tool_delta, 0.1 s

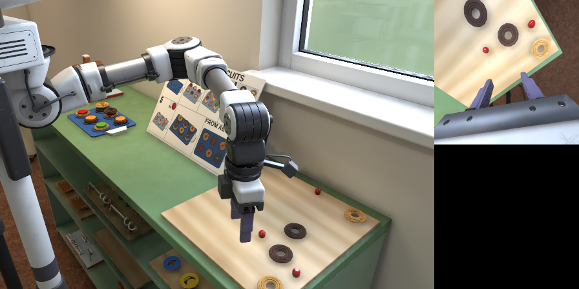R 48 471 559, -1 100 1, 21 1 -98, 59. Camera 560, 0 46 89, 100 0 0

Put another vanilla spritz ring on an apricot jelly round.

R519551508500501508500
